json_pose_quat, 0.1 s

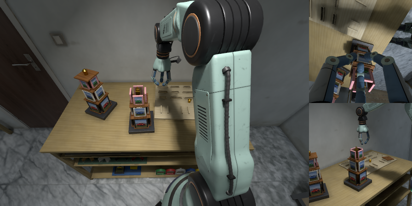R 484 -181 319, -1 3 -100, -72 69 2, 20, tips 0 -18 147, 16 9 146, -16 9 147. Base. Head -34 47. Camera 35 166 764, 56 -38 -74, -56 -83 0
{"arm": {"position": [0.484, -0.181, 0.319], "rotation": [0.001, -0.394, 0.919, 0.014], "gripper": 0.020, "thumb": [0.000, -0.018, 0.147], "index": [0.016, 0.009, 0.146], "middle": [-0.016, 0.009, 0.147]}, "base": [0.000, 0.000, 0.000], "head": [-0.593, 0.826]}

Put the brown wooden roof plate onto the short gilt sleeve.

{"arm": {"position": [0.458, -0.235, 0.293], "rotation": [0.005, -0.295, 0.955, 0.010], "index": [0.015, 0.008, 0.146], "middle": [-0.015, 0.010, 0.147]}}
